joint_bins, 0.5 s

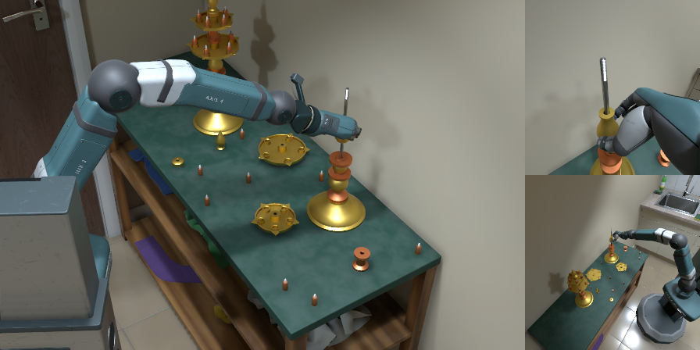R joints 70 26 92 8 56, 333 -646 259, 62 -25 -74, -37 -93 0, 21, tips 15 21 124, 14 70 125, 6 45 63. Torso joints 485. Base. Camera -988 -404 1253, 76 -3 -65, -4 -100 0

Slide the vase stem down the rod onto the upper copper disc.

128 140 138 107 128 16 128 128 128 128 128 128 128 128 128 128 128 128 128
